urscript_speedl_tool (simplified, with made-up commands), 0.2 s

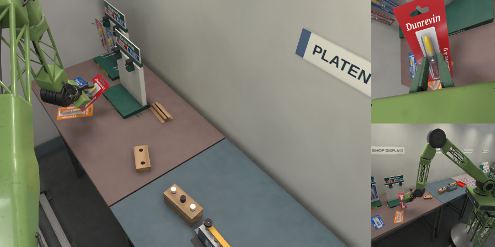R -408 904 1048, 17 66 74, 66 48 -58, 21. Base. Camera 1844, 1 72 70, 100 -1 0

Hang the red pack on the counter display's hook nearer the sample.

speedl(in_tool([0.070, -0.046, 0.034, -0.03, 0.92, -0.48]), a=5)
rq_move(206)
set_base([0.000, 0.000, 0.00])
